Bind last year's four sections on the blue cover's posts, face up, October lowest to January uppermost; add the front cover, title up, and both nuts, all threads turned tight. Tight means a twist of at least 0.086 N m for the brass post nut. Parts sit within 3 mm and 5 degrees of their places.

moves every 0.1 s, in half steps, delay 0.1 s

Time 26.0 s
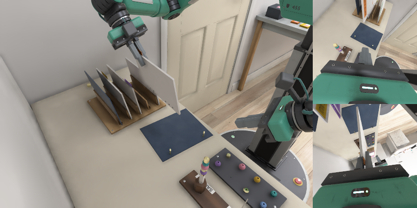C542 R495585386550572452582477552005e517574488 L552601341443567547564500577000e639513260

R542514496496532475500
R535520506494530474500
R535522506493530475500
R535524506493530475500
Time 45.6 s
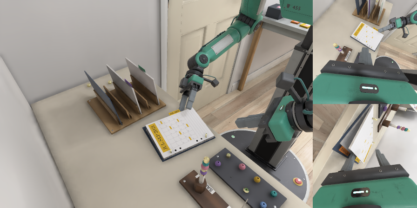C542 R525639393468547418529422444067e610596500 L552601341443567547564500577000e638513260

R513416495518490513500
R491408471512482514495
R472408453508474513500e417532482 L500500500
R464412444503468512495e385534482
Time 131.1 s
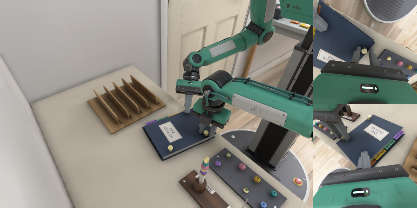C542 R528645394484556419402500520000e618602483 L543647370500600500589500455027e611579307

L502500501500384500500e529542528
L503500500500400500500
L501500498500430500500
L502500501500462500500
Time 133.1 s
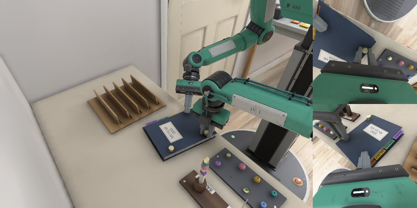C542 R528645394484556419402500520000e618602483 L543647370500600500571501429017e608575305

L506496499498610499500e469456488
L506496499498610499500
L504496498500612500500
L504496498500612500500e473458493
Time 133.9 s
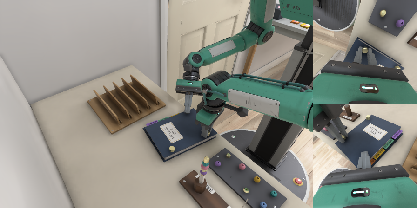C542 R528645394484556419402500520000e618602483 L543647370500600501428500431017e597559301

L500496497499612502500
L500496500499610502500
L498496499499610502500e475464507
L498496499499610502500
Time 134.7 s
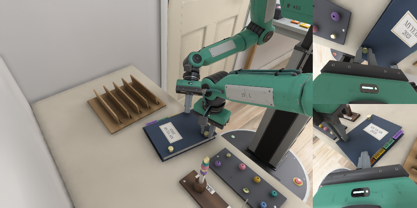C542 R528645394484556419402500520000e618602483 L544647369501600500432501573017e588545303

L498496503500612503500
L498496506502612501500e485474511
L498496506502612501500
L498496506502610501500
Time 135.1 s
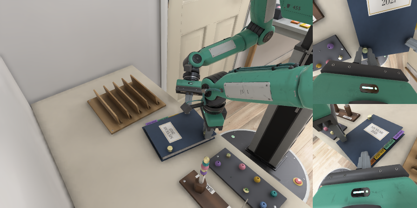C542 R528645394484556419402500520000e618602483 L544647369501600500505500600017e585540305

L498496506502610501500e486480512
L500496507500588503500
L500496507502546501500
hold
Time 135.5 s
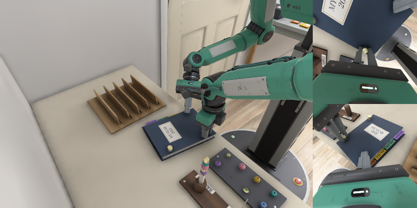C542 R528645394484556419402500520000e618602483 L543647369500600499570500571017e582535307

hold
L501496506502500501500
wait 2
L501496506502498501510
hold
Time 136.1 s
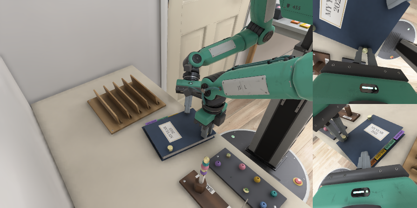C542 R528645394484556419402500520000e618602483 L543647369500600500575500566017e582535307

hold
L502498501500500500500
L500498500500476500500
L500498500500432500500
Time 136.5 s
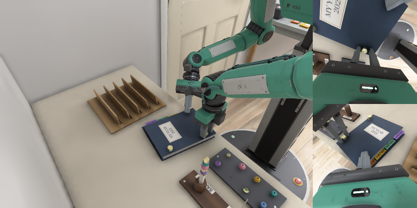C542 R528645394484556419402500520000e618602483 L543647370500600500574500568027e583536307

L503500500500398500500e509514491
L503500500500386500500
L501498498500384500500
L503498500501382498500
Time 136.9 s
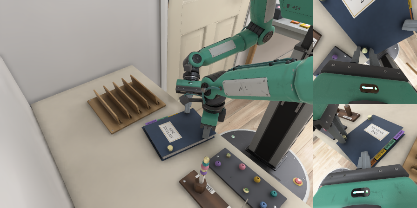C542 R528645394484556419402500520000e618602483 L543647370500600500522500597027e584538306

L502498501500384500500e517526490
L500498500500384500500
L501500498500384500500e515524493
L503500500500384500500
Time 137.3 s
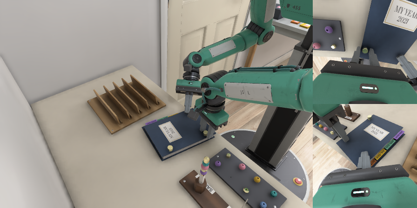C542 R528645394484556419402500520000e618602483 L543647370500600500443500582027e588544303

L503500500500386500500
L503500500500384500500e519530494
L503500500500384500500
L502498501501384498500
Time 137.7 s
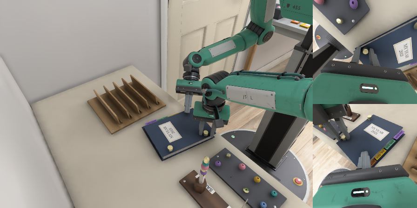C542 R528645394484556419402500520000e618602483 L543647369500600500401500513027e592550302

L500498500501384498500e521536498
L501498498500384500500
L503500500500386500500
L503500500500386500500e523536502
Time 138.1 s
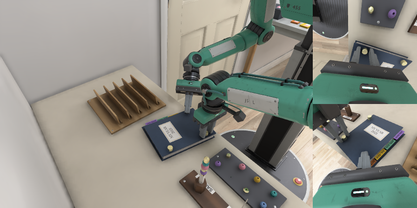C542 R528645394484556419402500520000e618602483 L543647370500600500424500435027e596557301

L500500500500384500500
L502498501500384500500
L503500500500384500500e524538508
L503500500500384500500
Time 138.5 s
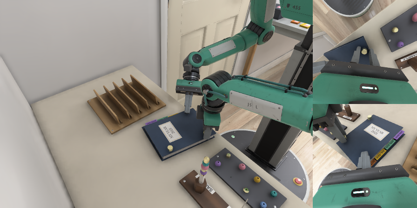C542 R528645394484556419402500520000e618602483 L543647370500600500496500400027e602566302

L501500498500386500500
L503500500500384500500e528542515
L502498501500384500500
L502498501500384500500
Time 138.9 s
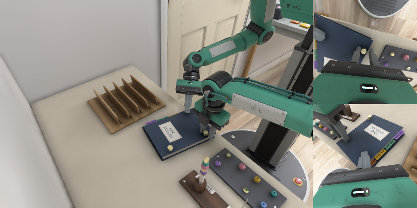C542 R528645394484556419402500520000e618602483 L543647369500600500578500438027e609576305

L503500500500384500500e530542524
L503500500500384500500
L500500500500402500500
L502502501500430500500e516526519
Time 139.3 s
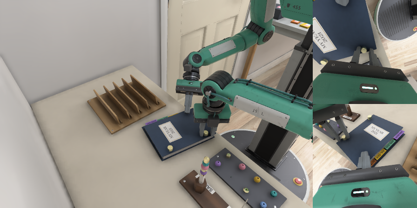C542 R528645394484556419402500520000e618602483 L543647369500600500600500506027e614583309

L500502500500462500500
L500500500500484500500
hold
hold
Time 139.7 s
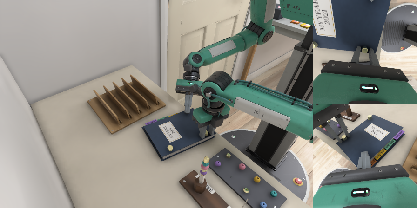C542 R528645394484556419402500520000e618602483 L543647369500600501592500539027e616587312

L502498501499502502487
hold
hold
hold
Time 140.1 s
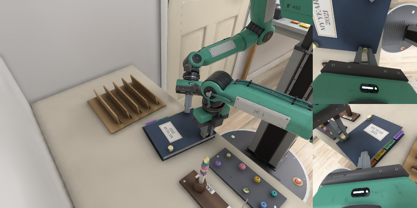C542 R528645394484556419402500520000e618602483 L543647370500600500592500539017e616587312

L503498500500524500495
L502498501500566500500
L502498501500598500500e471462475
L502498501500610500500
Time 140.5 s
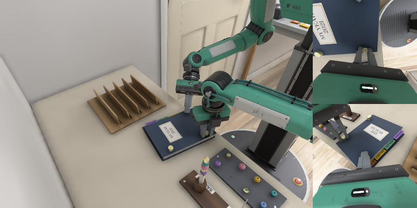C542 R528645394484556419402500520000e618602483 L543647369500600500599500510017e615585310

L503498502500612500500e467456474
L504498501500610500500
L504498501500612500500
L504498501500612500500e470456483
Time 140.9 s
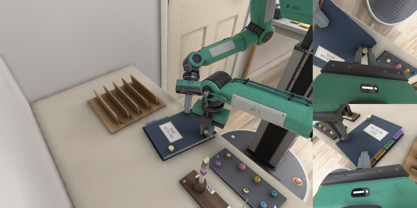C542 R528645394484556419402500520000e618602483 L543647370500600500577500436017e608576305

L506498499500610500500
L506498499500610500500
L504496498498612499500e473456490
L504496498497612500500
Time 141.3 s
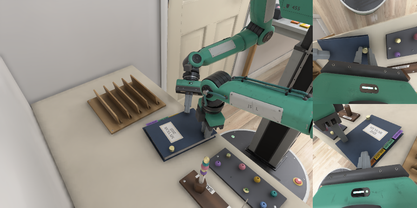C542 R528645394484556419402500520000e618602483 L543647370500600501509501400017e603568303

L504496495499612502500
L502496497500610500500e474458496
L502496497498612499500
L501496496499610502500
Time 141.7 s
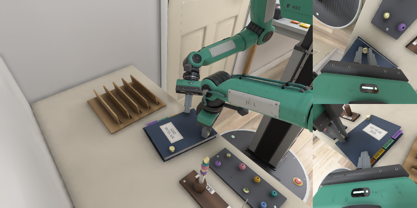C542 R528645394484556419402500520000e618602483 L543647370500600501428501431017e596558302

L501496496499610502500e477462501
L501496496499612502500
L500496497499612502500
L497496498499610502500
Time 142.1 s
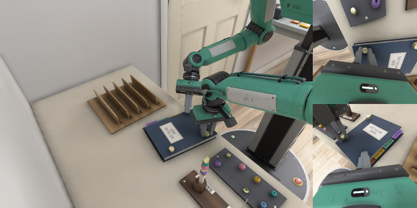C542 R528645394484556419402500520000e618602483 L544647370501600500400501503017e592551302

L497496498499610502500e477464508
L498496499499612502500
L497496500500612503500
L497496500500612503500e481470509
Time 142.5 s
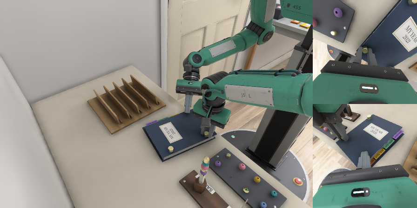C542 R528645394484556419402500520000e618602483 L544647369501600500425501566017e589546303

L496496502500610503500
L498496503500610503500
L496496505500612503500
L498496506502612501500e483474513
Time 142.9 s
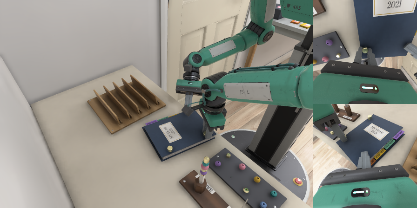C542 R528645394484556419402500520000e618602483 L544648369500600500494500600017e586541305

L498496506502612501500
L498496506502610501500
L498496506500588503500
L498496506500546503500
